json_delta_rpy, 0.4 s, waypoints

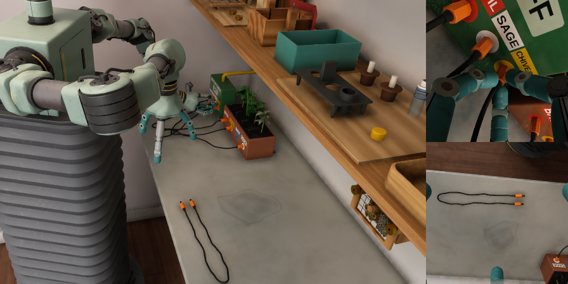R 386 -121 1150, 0 0 -100, 0 100 0, 142, tips 0 -82 147, 71 41 147, -71 41 147. L 442 630 847, 83 37 -41, 38 16 91, 10, tips 0 19 146, 10 -2 144, -9 -1 144. Base. Camera 582 -1015 1765, -6 83 -56, 99 12 7

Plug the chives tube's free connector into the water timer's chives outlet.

{"right": {"position": {"x": -0.6, "y": -0.2, "z": 0.2}, "rotation": {"roll": 0.1, "pitch": -0.1, "yaw": 0.0}}, "left": {"position": {"x": -1.8, "y": -0.7, "z": -1.9}, "rotation": {"roll": -0.1, "pitch": 0.0, "yaw": 0.0}, "grip": 0.18, "index": {"index_x": 8.9, "index_y": -10.1, "index_z": 3.3}, "middle": {"middle_x": -10.1, "middle_y": -10.2, "middle_z": 3.1}}, "base": {"forward": -0.2, "left": -0.1, "turn_left": 0.0}}
